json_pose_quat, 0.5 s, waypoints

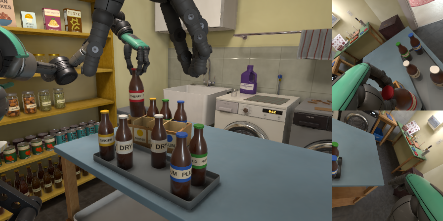R 400 -299 356, 0 0 -100, 100 0 0, 96, tips 15 -12 123, 21 106 124, 4 106 125, -13 107 122, -28 104 102. L 460 243 308, 1 -1 -100, -69 72 -1, 17, tips 15 -28 124, 24 -60 126, 7 -60 125, -10 -42 56, -22 -41 51. Base. Camera 359 -559 368, 25 94 -25, 97 -25 1
{"right": {"position": [0.400, -0.299, 0.356], "rotation": [0.001, -0.707, -0.707, 0.000], "gripper": 0.096, "thumb": [0.015, -0.012, 0.123], "index": [0.021, 0.106, 0.124], "middle": [0.004, 0.106, 0.125], "ring": [-0.013, 0.107, 0.122], "little": [-0.028, 0.104, 0.102]}, "left": {"position": [0.460, 0.243, 0.308], "rotation": [0.003, -0.374, 0.927, -0.005], "gripper": 0.017, "thumb": [0.015, -0.028, 0.124], "index": [0.024, -0.060, 0.126], "middle": [0.007, -0.060, 0.125], "ring": [-0.010, -0.042, 0.056], "little": [-0.022, -0.041, 0.051]}, "base": [0.000, 0.000, 0.000]}

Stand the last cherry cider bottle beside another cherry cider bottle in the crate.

{"right": {"position": [0.399, -0.300, 0.356]}, "left": {"position": [0.450, 0.348, 0.303], "rotation": [0.004, -0.123, 0.992, -0.001], "gripper": 0.003, "thumb": [0.017, -0.047, 0.118], "index": [0.022, -0.048, 0.122], "middle": [0.006, -0.052, 0.121], "ring": [-0.011, -0.043, 0.056]}}
